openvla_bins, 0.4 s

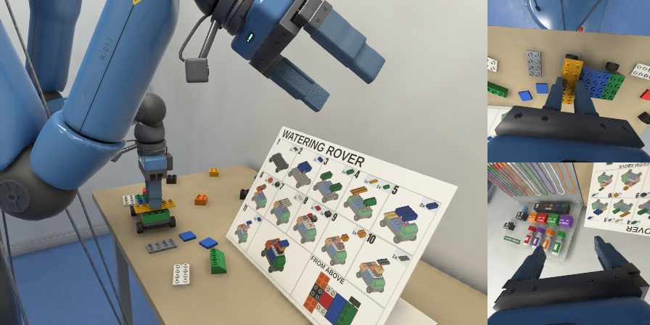R 106 -88 392, 80 58 16, -29 13 95, 94. L -218 93 861, -3 95 32, -42 -30 85, 25. Base. Camera 449, 3 -95 -32

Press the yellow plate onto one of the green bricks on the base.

128 128 128 128 128 128 255 128 132 129 127 129 128 0 128 128 128
